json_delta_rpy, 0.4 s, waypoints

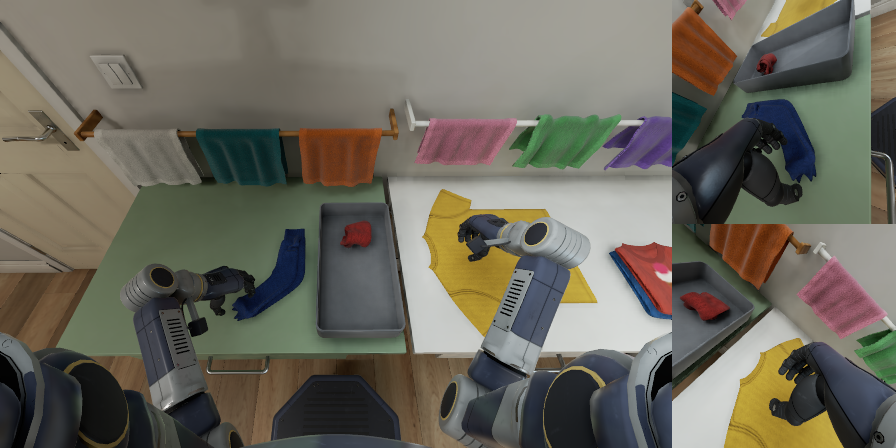R 443 -324 973, 0 0 -100, 100 9 0, 37, tips 15 21 124, 21 73 125, 4 73 125, -13 73 122, -28 76 109. L 343 255 872, -7 7 -99, -68 73 10, 63, tips 15 -8 124, 21 -85 125, 4 -86 125, -13 -86 122, -27 -87 110. Base. Head 0 55. Camera 104 0 1559, 57 0 -82, 0 -100 0

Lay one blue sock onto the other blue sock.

{"right": {"position": {"x": -0.1, "y": 0.0, "z": -0.1}, "grip": 0.39, "thumb": {"thumb_x": 0.1, "thumb_y": -0.1, "thumb_z": 0.0}, "index": {"index_x": -0.1, "index_y": -0.7, "index_z": 0.0}, "middle": {"middle_x": 0.0, "middle_y": 0.1, "middle_z": 0.0}, "ring": {"ring_x": 0.0, "ring_y": 0.1, "ring_z": 0.0}, "little": {"little_x": 0.1, "little_y": -0.5, "little_z": 0.0}}, "left": {"position": {"x": -5.4, "y": 13.3, "z": -33.8}, "rotation": {"roll": 1.8, "pitch": 1.0, "yaw": -0.4}, "thumb": {"thumb_x": -0.1, "thumb_y": -0.3, "thumb_z": 0.0}, "index": {"index_x": 0.0, "index_y": 0.2, "index_z": 0.0}, "middle": {"middle_x": 0.0, "middle_y": -0.2, "middle_z": 0.0}, "ring": {"ring_x": 0.0, "ring_y": 0.2, "ring_z": 0.0}, "little": {"little_x": -0.7, "little_y": -2.8, "little_z": -1.0}}, "base": {"forward": 0.0, "left": 0.1, "turn_left": 0.0}}
